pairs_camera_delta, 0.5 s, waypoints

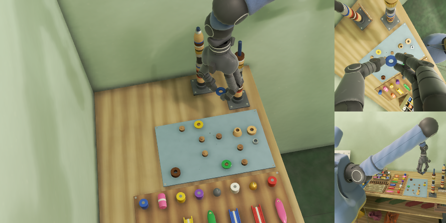R 164 -69 1293, 11 60 79, 82 39 -41, 21, tips 0 -23 176, 15 21 178, -15 20 178. Base. Camera 1220, -11 -59 -80

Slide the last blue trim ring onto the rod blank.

position x=+47 y=-154 z=-35 rotation rx=+1.0 ry=+0.2 rz=-0.3 grip=-15 thumb thumb_x=+0 thumb_y=+10 thumb_z=-3 index index_x=+0 index_y=-8 index_z=-2 middle middle_x=+0 middle_y=-8 middle_z=-2 | base forward=+0 left=+0 turn_left=+0.0
